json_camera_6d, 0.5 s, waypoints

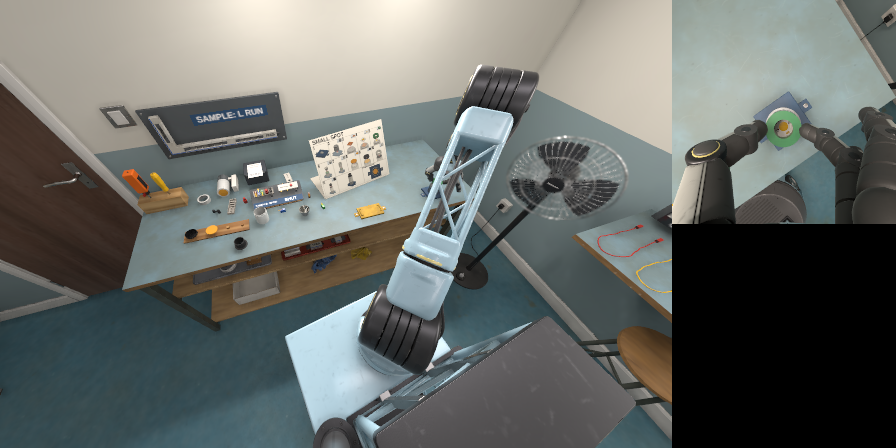R 522 -224 1139, 11 35 93, 94 27 -22, 43, tips 0 -35 176, 30 104 172, 0 31 178, -30 103 172. Base. Camera 857, 0 -62 -79
{"arm": {"position": [0.522, -0.224, 1.139], "rotation": [0.328, -0.896, 0.298, 0.938, 0.272, -0.216], "gripper": 0.043, "thumb": [0.000, -0.035, 0.176], "index": [0.030, 0.104, 0.172], "middle": [0.000, 0.031, 0.178], "ring": [-0.030, 0.103, 0.172]}, "base": [0.000, 0.000, 0.000]}

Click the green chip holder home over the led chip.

{"arm": {"position": [0.523, -0.220, 1.143], "rotation": [0.328, -0.897, 0.297, 0.938, 0.272, -0.216], "gripper": 0.028, "thumb": [0.000, -0.029, 0.174], "index": [0.030, 0.096, 0.175], "middle": [0.000, 0.023, 0.176], "ring": [-0.030, 0.096, 0.176]}, "base": [0.000, 0.000, 0.000]}
